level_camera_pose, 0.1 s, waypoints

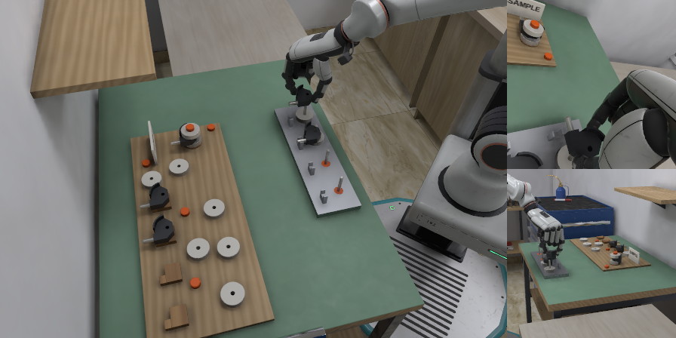R 131 716 868, 0 100 -1, -86 0 51, 23, tips 22 36 176, 21 97 178, 9 64 89, -14 60 80, -31 59 73. Base. Camera 827, -1 77 64, 100 1 0
R533679467500600499414500551023t500500500i500500500m500500500r500500500l500500500 B500500500

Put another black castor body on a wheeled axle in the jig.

R533680468501600500414500551008t501518496i502481495l501500500
